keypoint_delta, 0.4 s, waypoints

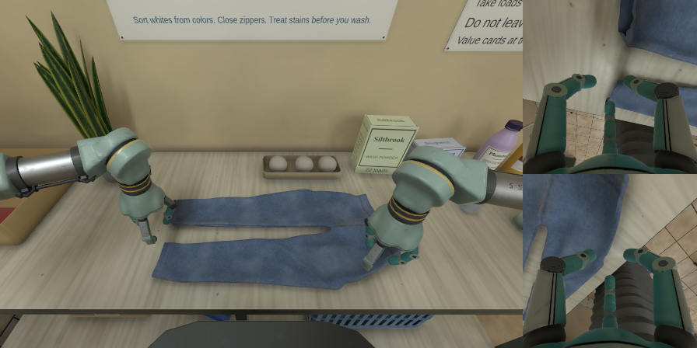R 257 483 267, 0 100 0, 17 0 -99, 47, tips 0 -31 147, 27 15 147, -28 16 147. L -273 501 353, -7 100 1, 73 4 68, 47, tips 0 31 147, 27 -16 146, -27 -16 147. Base. Head 0 42. Camera 1450, 0 67 74, 100 0 0

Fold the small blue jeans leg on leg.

R492517498498499495502500505t500500500i499500501m500499501 L513503450495498518529504481t500500500i500500500m500500500 B500500500
